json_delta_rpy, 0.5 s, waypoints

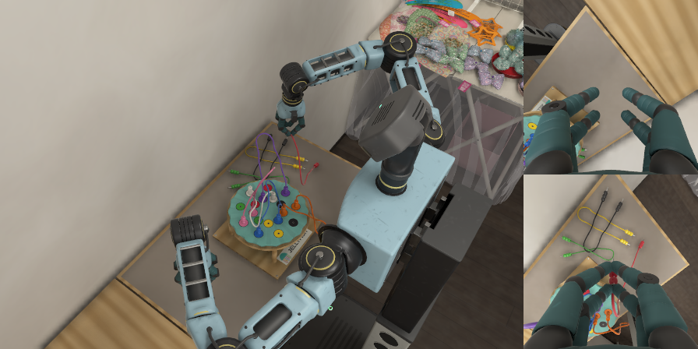R 457 -208 262, 7 -7 -99, -69 -72 0, 0, tips 18 -4 132, 19 7 134, -19 9 133, -19 -4 133. L 362 337 230, 0 0 -100, 68 73 0, 30, tips 18 23 131, 19 -23 131, -19 -23 131, -19 23 131. Base. Camera -92 681 1360, 36 -49 -79, -80 -60 0

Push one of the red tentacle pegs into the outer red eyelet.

{"right": {"position": {"x": -15.3, "y": 122.5, "z": 14.7}, "rotation": {"roll": 16.5, "pitch": 16.8, "yaw": -4.2}, "thumb": {"thumb_x": 0.0, "thumb_y": 10.2, "thumb_z": -4.9}, "index": {"index_x": 0.0, "index_y": -15.3, "index_z": -7.1}, "middle": {"middle_x": 0.0, "middle_y": -12.9, "middle_z": -6.0}, "ring": {"ring_x": 0.0, "ring_y": 13.1, "ring_z": -6.1}}, "left": {"position": {"x": 0.1, "y": 0.6, "z": -0.3}, "thumb": {"thumb_x": 0.0, "thumb_y": 0.1, "thumb_z": 0.0}, "index": {"index_x": 0.0, "index_y": -0.1, "index_z": -0.1}, "middle": {"middle_x": 0.0, "middle_y": -0.1, "middle_z": -0.1}, "ring": {"ring_x": 0.0, "ring_y": 0.1, "ring_z": -0.1}}, "base": {"forward": 0.1, "left": 0.0, "turn_left": 0.0}}
